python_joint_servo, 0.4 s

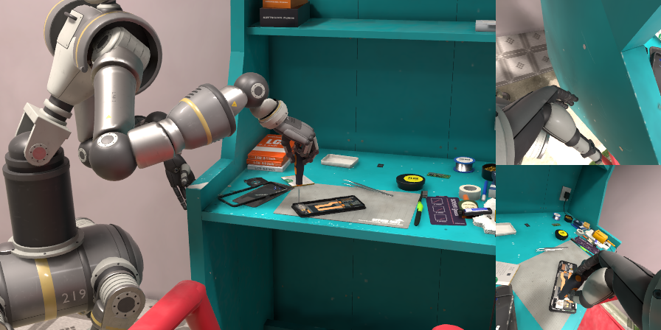R joints -9 54 57 125 62 -71 39, 517 -487 871, 13 22 -97, 86 -50 1, 14, tips 11 25 104, 20 52 106, 5 50 105, -9 37 47, -18 35 43. L joints 33 -1 -69 120 0 -86 132, 356 -233 727, -15 -90 -41, -48 -30 83, 81, tips 13 10 103, 18 -89 104, 3 -89 105, -11 -90 102, -24 -88 86. Torso joints 112. Camera -230 -1834 1407, 39 86 -34, 90 -43 -3
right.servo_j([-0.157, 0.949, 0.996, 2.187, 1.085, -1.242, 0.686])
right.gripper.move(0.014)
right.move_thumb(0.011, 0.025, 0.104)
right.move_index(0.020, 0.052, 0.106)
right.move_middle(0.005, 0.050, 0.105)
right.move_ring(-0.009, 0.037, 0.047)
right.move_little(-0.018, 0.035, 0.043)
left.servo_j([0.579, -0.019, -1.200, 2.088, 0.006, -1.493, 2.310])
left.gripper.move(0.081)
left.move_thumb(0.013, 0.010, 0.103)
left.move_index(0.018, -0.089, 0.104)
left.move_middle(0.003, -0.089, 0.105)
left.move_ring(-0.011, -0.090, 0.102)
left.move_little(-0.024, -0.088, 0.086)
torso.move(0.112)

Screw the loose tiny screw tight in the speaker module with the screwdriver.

right.servo_j([-0.106, 0.987, 0.867, 2.327, 0.720, -1.495, 1.338])
right.gripper.move(0.000)
right.move_thumb(0.016, 0.035, 0.102)
right.move_index(0.018, 0.043, 0.102)
right.move_middle(0.005, 0.048, 0.104)
right.move_ring(-0.009, 0.037, 0.046)
left.servo_j([0.579, -0.020, -1.199, 2.086, 0.007, -1.492, 2.310])
